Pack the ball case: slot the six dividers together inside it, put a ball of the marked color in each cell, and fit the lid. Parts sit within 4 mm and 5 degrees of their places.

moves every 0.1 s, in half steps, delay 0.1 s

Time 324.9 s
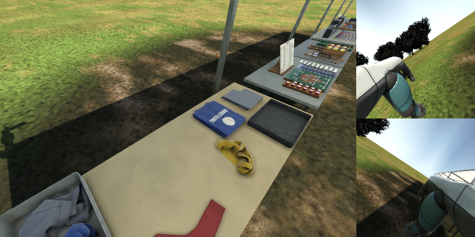C543 R075606496530586540552450569050t521510653i521606655m509554593e112631382 L000606542489587549519550415050t521490653i521394654m509446593e000628453

B555500480
B559499479
B562499478
B564499477
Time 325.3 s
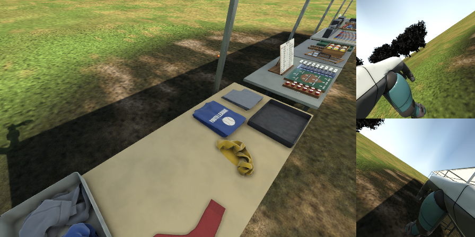C543 R088606511533586538556450566050t521510653i521606655m509554593e119631396 L000606571492587549514550415050t521490653i521394654m509446593e000628487

B566499476
B569499475
B571499475
B572499474
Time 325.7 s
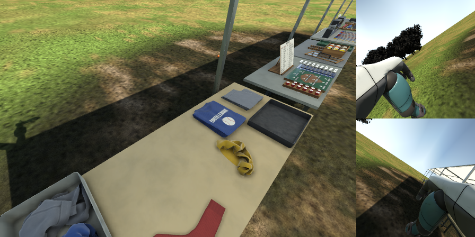C543 R105606528535586536561450561050t521510653i521606655m509554593e128631411 L000606603496587550508550414050t521490653i521394654m509446593e000628527

B573499474
B574499473
B575499473
B575499473
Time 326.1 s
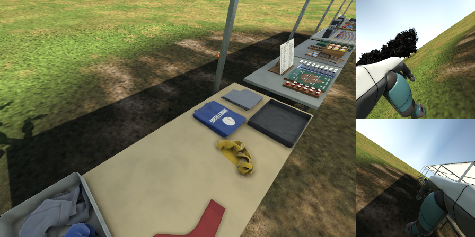C543 R126606545538586533566450556050t521510653i521606655m509554593e138631426 L000606636500587550501550413050t521490653i521394654m509446593e000628568

B575499474
B574499474
B574499474
B573499474
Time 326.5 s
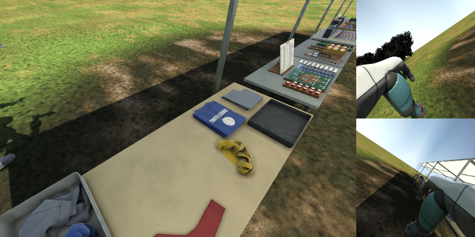C543 R148606561541587529570450551050t521510653i521606655m509554593e151631441 L000606668504587550494550413050t521490653i521394654m509446593e000628607

B571499474
B569499475
B567500476
B565500477
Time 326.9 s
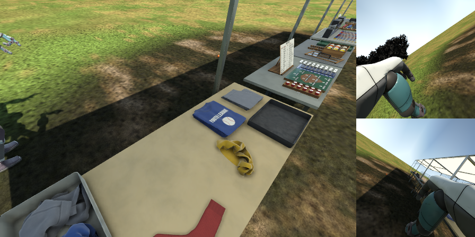C543 R170606574543587526574450545050t521510653i521606655m509554593e163631454 L000606696507587549487550414050t521490653i521394654m509446593e000628642

B563499477
B560499478
B557500480
B553500481
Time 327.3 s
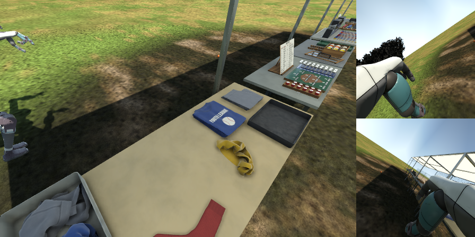C543 R190606584544587523577450540050t521510653i521606655m509554593e174631465 L016607718511587548481550415050t521490653i521394654m509446593e000628671

B550500482
B546500484
B542500485
B537500486
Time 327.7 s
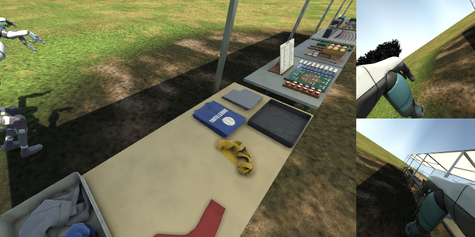C543 R206606591545587521579450536050t521510653i521606655m509554593e184631472 L039607734513587548477550416050t521490653i521394654m509446593e000628692

B533500488
B529500490
B525500492
B520500493
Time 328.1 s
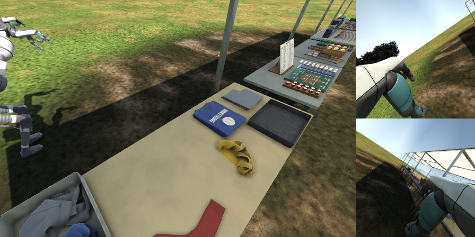C543 R216606595546587519580450533050t521510653i521606655m509554593e190631477 L054606743515587547474550417050t521490653i521394654m509446593e000628704

B514500495
B509500496
B505500498
hold
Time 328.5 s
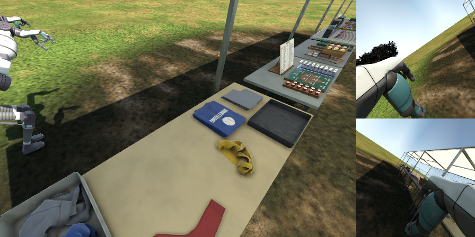C543 R221606596546587518580450532050t521510653i521606655m509554593e192631478 L061606747516587547473550418050t521490653i521394654m509446593e000628709

hold
hold
hold
hold
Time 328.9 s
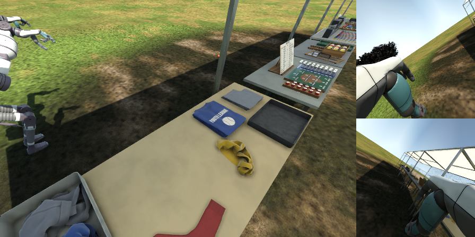C543 R221606596547587519580450532050t521510653i521606655m509554593e192631478 L061606747516587547473550418050t521490653i521394654m509446593e000628709

hold
B502500500
B506500500
B510500500
B514500500
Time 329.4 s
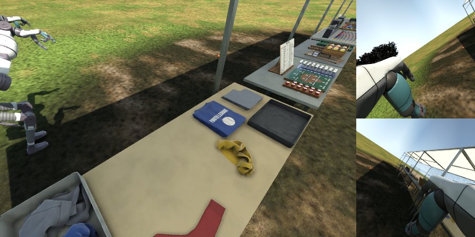C543 R222606598547586519580450532050t521510653i521606655m509554593e194631480 L062606748516587547473550418050t521490653i521394654m509446593e000628710

B518500501
B522500501
B525501501
B529501500
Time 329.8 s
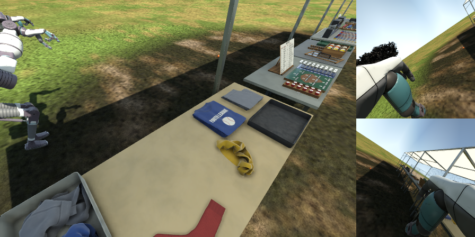C543 R228606605547586519580450532050t521510653i521606655m509554593e200631487 L068606755516587547473550418050t521490653i521394654m509446593e000628717

B533500500
B536500501
B539501501
B543501501
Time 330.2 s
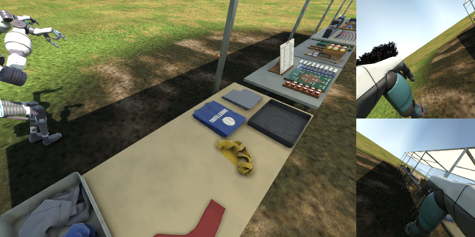C543 R239606617546587519580450532050t521510653i521606655m509554593e211631499 L078606767516587547473550418050t521490653i521394654m509446593e000628728

B546501501
B549500501
B552500501
B555501501
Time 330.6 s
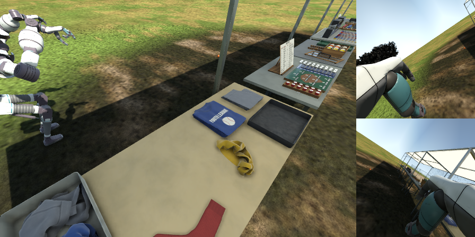C543 R253606633547586519580450533050t521510653i521606655m509554593e225631515 L092606783516587547473550418050t521490653i521394654m509446593e000628744

B557501502
B560501502
B562501501
B565501501
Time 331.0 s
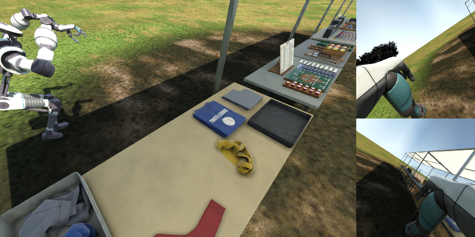C543 R270606653546586519580450533050t521510653i521606655m509554593e243631535 L108606802515587547474550417050t521490653i521394654m509446593e000628763

B567501501
B568501502
B570501502
B571501502
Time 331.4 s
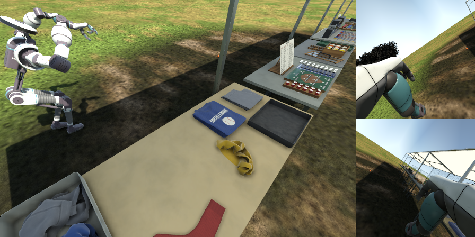C543 R289606676546587519580450533050t521510653i521606655m509554593e263631558 L127606825515587548474550417050t521490653i521394654m509446593e011628784

B573501501
B574501501
B575501502
B575501502
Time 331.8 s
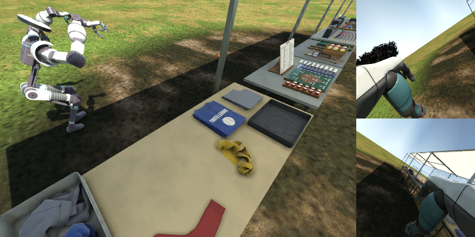C543 R311606701546587520580450534050t521510653i521606655m509554593e285631583 L148606849515587548475550417050t521490653i521394654m509446593e032628808

B575501502
B576501502
B576501502
B576501501
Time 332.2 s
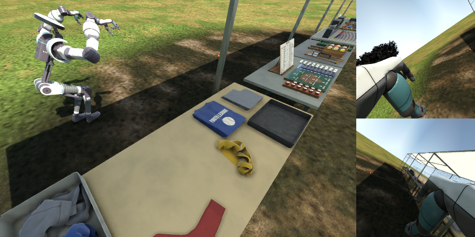C543 R332606727546587520579450534050t521510653i521606655m509554593e307631609 L168606874515587548475550417050t521490653i521394654m509446593e053628832

B575501501
B575501502
B574501502
B573501502
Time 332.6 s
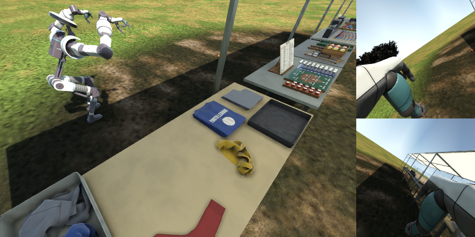C543 R353606753546587520579450535050t521510653i521606655m509554593e329631634 L189606899514587548475550417050t521490653i521394654m509446593e073628857

B572501501
B571501501
B569501501
B567501502
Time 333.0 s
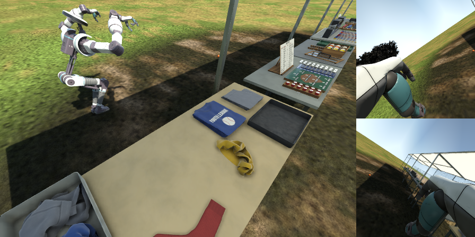C543 R374606778546587520579450535050t521510653i521606655m509554593e349631659 L209606923514587548476550417050t521490653i521394654m509446593e093628880

B565501502
B563501502
B561500501
B559500501
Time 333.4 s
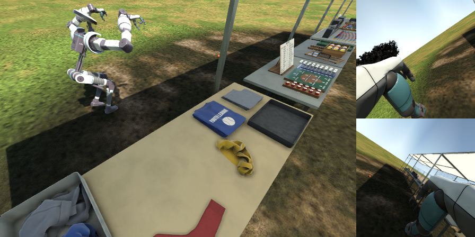C543 R391606800546587520579450535050t521510653i521606655m509554593e367631681 L225606944514587548476550417050t521490653i521394654m509446593e110628901

B556501501
B553501501
B550501501
B547501501
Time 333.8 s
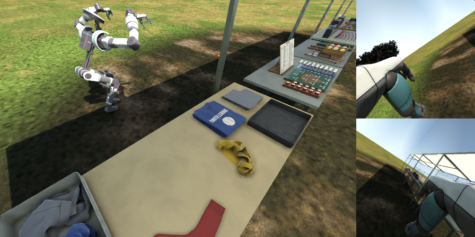C543 R406606818546587521579450536050t521510653i521606655m509554593e383631699 L240607962514587548476550417050t521490653i521394654m509446593e125628918

B544500501
B541500501
B537501501
B534501501
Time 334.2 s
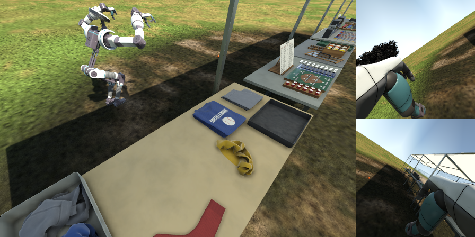C543 R418606833545587521579450536050t521510653i521606655m509554593e395631713 L251606976513587548477550416050t521490653i521394654m509446593e136628932

B530500501
B527500501
B523500500
B519500500
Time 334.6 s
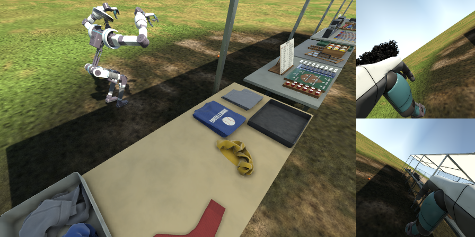C543 R425606842546587521579450536050t521510653i521606655m509554593e403631723 L259606985513587548477550416050t521490653i521394654m509446593e143628941

B515500500
B511501501
B507501500
B504500500
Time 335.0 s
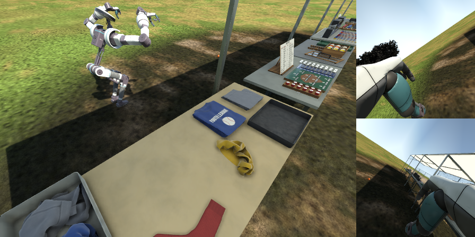C543 R429606847545587521579450536050t521510653i521606655m509554593e406631727 L261607989513587548477550416050t521490653i521394654m509446593e146628945

B502499500
B504500500
B508500500
B512500500
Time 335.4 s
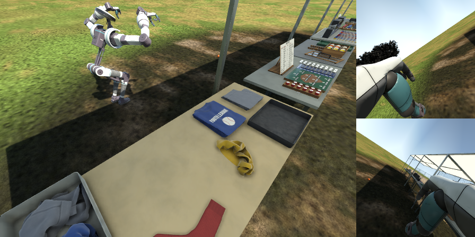C543 R429606847546586521579450536050t521510653i521606655m509554593e407631728 L262606990514587548477550417050t521490653i521394654m509446593e148628946

B516500500
B520500500
B524500500
B528500500
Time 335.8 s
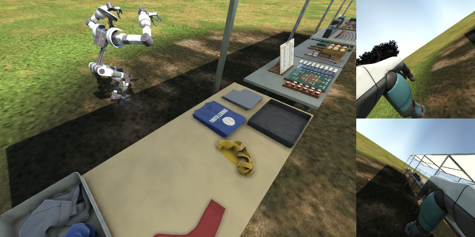C543 R435606854546586521579450536050t521510653i521606655m509554593e412631735 L268606996513587548477550417050t521490653i521394654m509446593e153628953

B531500500
B534499500
B538499499
B541500499
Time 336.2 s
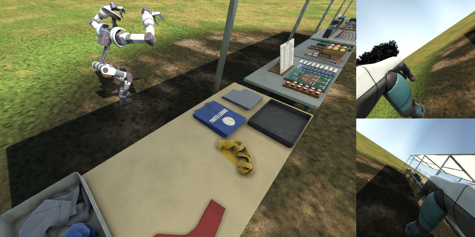C543 R445606865546586521579450536050t521510653i521606655m509554593e422631746 L278606999514587548477550417050t521490653i521394654m509446593e163628964

B544500500
B547500500
B550499500
B553499500
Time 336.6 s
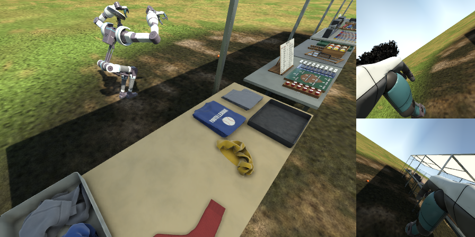C543 R458606880546586521579450536050t521510653i521606655m509554593e435631761 L291606999514587548477550417050t521490653i521394654m509446593e176628979

B556499500
B559500499
B561500499
B563500500
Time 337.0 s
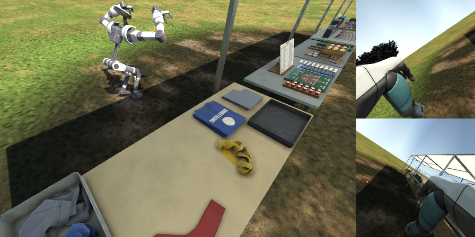C543 R475606899546587521579450536050t521510653i521606655m509554593e452631780 L308606999514587548477550417050t521490653i521394654m509446593e193628999

B565499500
B567499500
B569499499
B571500499
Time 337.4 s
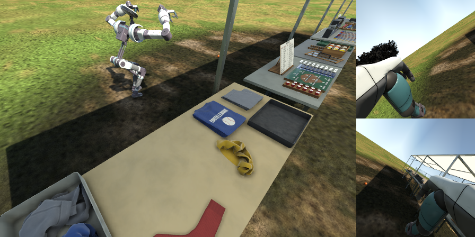C543 R494606921546587521579450536050t521510653i521606655m509554593e471631802 L328606999514587548477550417050t521490653i521394654m509446593e213628999

B572500500
B573499500
B574499500
B575499499
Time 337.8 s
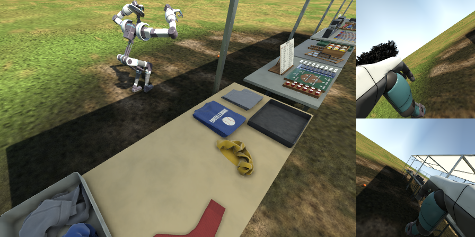C543 R515606945546586521579450536050t521510653i521606655m509554593e492631826 L349606999514587548477550417050t521490653i521394654m509446593e234628999

B575499499
B576500499
B576500500
B576499500
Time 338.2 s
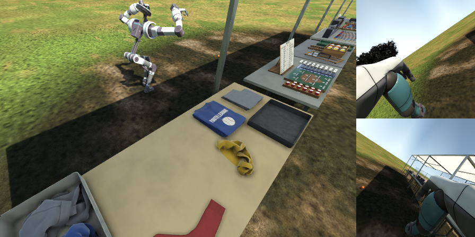C543 R537606969546587521579450535050t521510653i521606655m509554593e513631850 L371606999514587548476550417050t521490653i521394654m509446593e256628999

B576499500
B576499499
B575500499
B574500500
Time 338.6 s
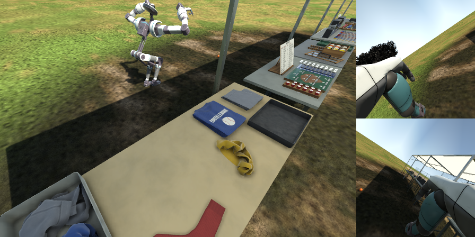C543 R559606994546587520579450535050t521510653i521606655m509554593e535631875 L393606999514587548476550417050t521490653i521394654m509446593e278628999

B573499500
B572499500
B571499499
B569500499
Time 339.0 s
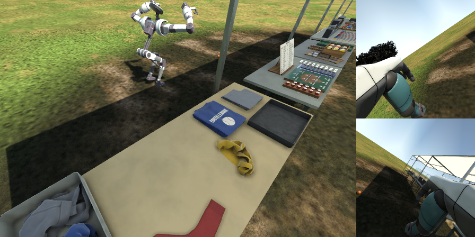C543 R580606999546587520579450535050t521510653i521606655m509554593e556631899 L414606999514587548476550417050t521490653i521394654m509446593e299628999

B568500500
B566500500
B563499500
B561499499
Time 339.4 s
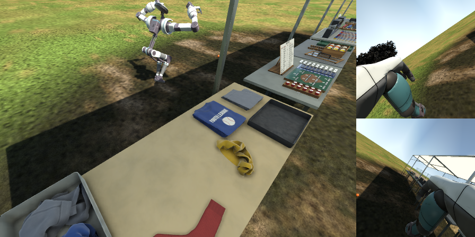C543 R599606999546587520579450535050t521510653i521606655m509554593e575631920 L433607999514587548476550417050t521490653i521394654m509446593e318628999

B559499500
B557500500
B554500500
B551500499
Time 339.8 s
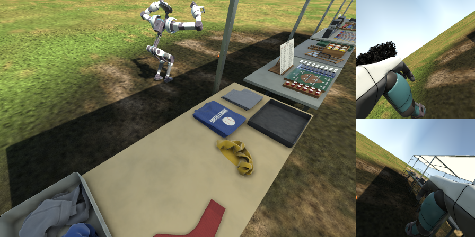C543 R616606999546587520579450535050t521510653i521606655m509554593e592631939 L450607999514587548476550417050t521490653i521394654m509446593e335628999

B548499499
B544499500
B541500500
B538500500
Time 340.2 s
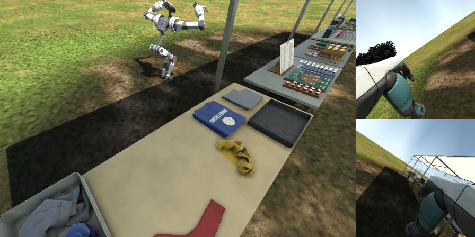C543 R629606999546587520579450535050t521510653i521606655m509554593e605631953 L464606999514587548476550417050t521490653i521394654m509446593e348628999

B535500500
B532500500
B528500500
B524499500
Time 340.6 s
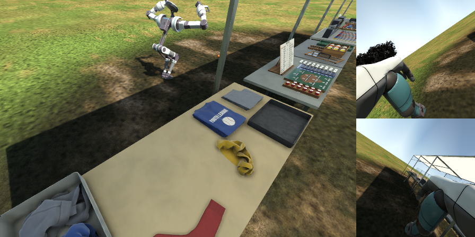C543 R638606999546587520579450535050t521510653i521606655m509554593e614631964 L473607999514587548476550417050t521490653i521394654m509446593e357628999

B520499500
B516500500
B513500500
B509500500
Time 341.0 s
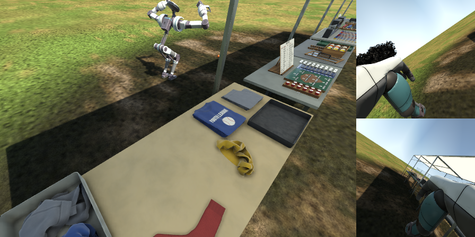C543 R643606999546587520579450535050t521510653i521606655m509554593e619631969 L478606999514587548476550417050t521490653i521394654m509446593e362628999

B505500500
hold
hold
hold
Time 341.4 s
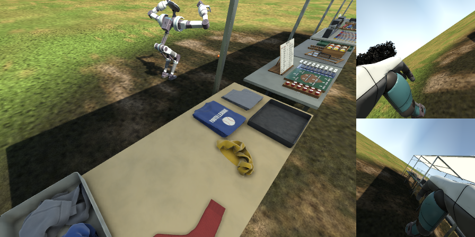C543 R644606999546587520579450535050t521510653i521606655m509554593e620631970 L479606999514587548476550417050t521490653i521394654m509446593e363628999

hold
hold
hold
B503500500
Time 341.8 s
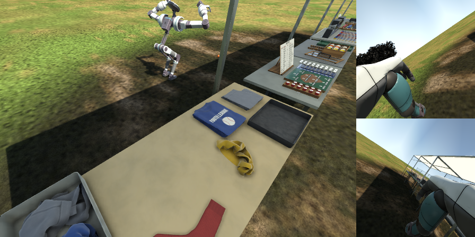C543 R644606999546587520579450535050t521510653i521606655m509554593e620631970 L479606999514587548476550417050t521490653i521394654m509446593e363628999

B507500500
B512501500
B517501500
B521501500
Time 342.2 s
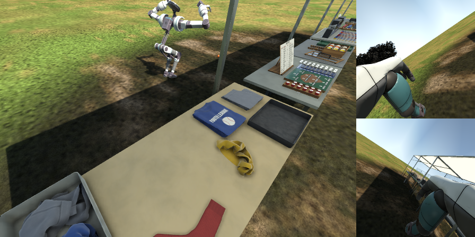C543 R647606999546586520579450535050t521510653i521606655m509554593e623631974 L481606999514587548476550417050t521490653i521394654m509446593e366628999

B524501500
B528501500
B533502500
B537502500
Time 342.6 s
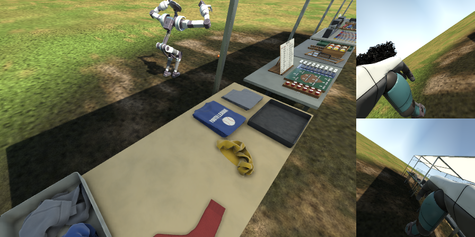C543 R654606999546586521579450535050t521510653i521606655m509554593e630631983 L489606999514587548476550417050t521490653i521394654m509446593e374628999

B540502500
B544502500
B547503500
B550503500
